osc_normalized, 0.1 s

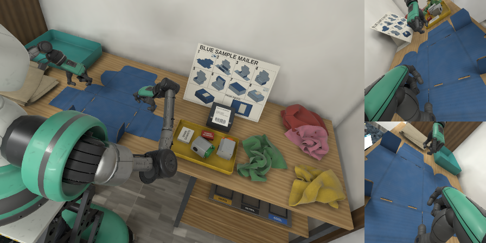R 539 -168 72, 1 8 -100, 30 95 8, 29, tips 16 17 107, 16 77 108, 7 43 74, -10 41 66, -21 39 60. L 542 160 74, 2 -8 -100, -29 95 -9, 28, tips 16 -17 107, 16 -77 108, 6 -44 74, -10 -40 66, -22 -39 59. Base. Camera -169 -460 854, 66 9 -75, 28 -95 14

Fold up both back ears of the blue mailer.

[0.121, -0.022, -0.064, 0.000, 0.000, 0.000, 0.40, 0.000, 0.000, 0.000, 0.000, 0.000, 0.000, 0.000, 0.000, 0.000, 0.000, 0.000, 0.000, 0.000, 0.000, 0.000, 0.124, 0.023, -0.060, 0.000, 0.000, 0.000, 0.41, 0.000, 0.000, 0.000, 0.000, 0.000, 0.000, 0.000, 0.000, 0.000, 0.000, 0.000, 0.000, 0.000, 0.000, 0.000, 0.000, 0.000, 0.000]
